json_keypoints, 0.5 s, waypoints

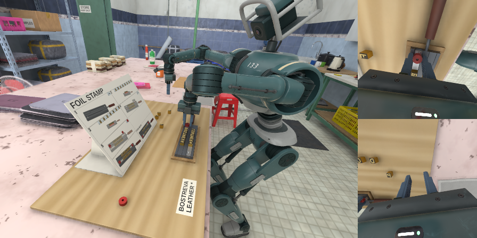R 452 -321 119, 0 0 -100, 0 -100 0, 32. L 352 -19 50, 0 -1 -100, -95 30 -1, 23. Base. Camera 478 714 480, -9 -87 -48, -100 7 6
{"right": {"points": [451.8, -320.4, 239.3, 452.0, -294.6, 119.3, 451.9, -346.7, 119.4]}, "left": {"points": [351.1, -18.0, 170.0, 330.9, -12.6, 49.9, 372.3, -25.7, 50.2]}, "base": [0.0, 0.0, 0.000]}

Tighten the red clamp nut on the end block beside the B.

{"right": {"points": [451.9, -320.4, 239.4, 452.1, -294.5, 119.3, 452.0, -346.6, 119.4]}, "left": {"points": [351.6, -18.0, 170.0, 350.5, -1.4, 49.9, 354.3, -36.0, 50.1]}, "base": [0.2, 0.1, 0.000]}
